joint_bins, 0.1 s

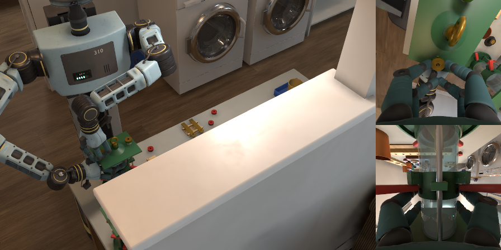R joints 80 49 -114 96 -4 46 -27, 414 -31 154, -16 95 -27, -99 -17 0, 67, tips 18 -41 131, 19 43 131, -19 39 131, -19 -37 131. L joints 105 -2 -99 78 -74 83 107, 431 -96 239, 0 -1 -100, 87 50 0, 17, tips 19 16 130, 19 -17 131, -19 -5 126, -19 5 126. Torso joints 712. Base. Camera 1428 -197 1343, -64 29 -71, 42 91 -2

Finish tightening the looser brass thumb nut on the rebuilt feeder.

128 128 128 128 128 128 128 120 128 128 128 128 128 128 127 128 128 128 128 128 127 127 129 128 127 129 116 5 128 128 128 127 128 127 128 128 128 128 128 128 128 128 128 128
